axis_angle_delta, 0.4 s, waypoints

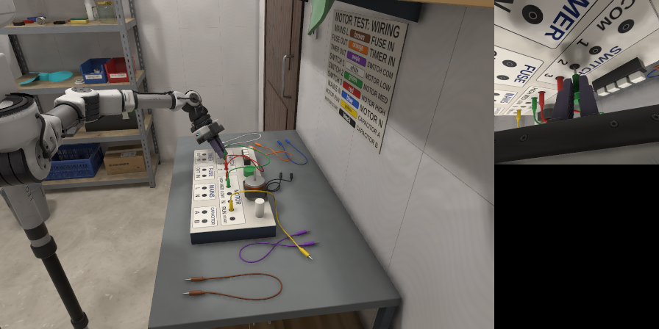R 650 470 84, 47 -38 -80, 63 78 0, 10. Base. Camera 622 -579 636, 10 86 -50, 99 -12 -1

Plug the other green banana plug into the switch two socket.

position: 0.0 0.0 -2.0; gripper: 0.0
base: 0.0 0.0 0.0
